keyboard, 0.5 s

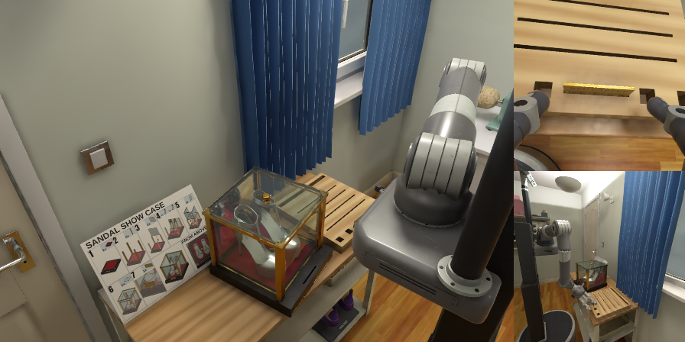R 389 1019 1126, -42 73 54, 72 -9 68, 103, tips 0 -64 176, 30 124 158, 0 61 178, -30 123 158. Base. Camera 1814, -2 57 82, 100 4 0

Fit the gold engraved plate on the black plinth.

> a15 f25 w20 thumb 0 -5 0 index 0 3 -3 middle 0 6 0 ring 0 4 -3
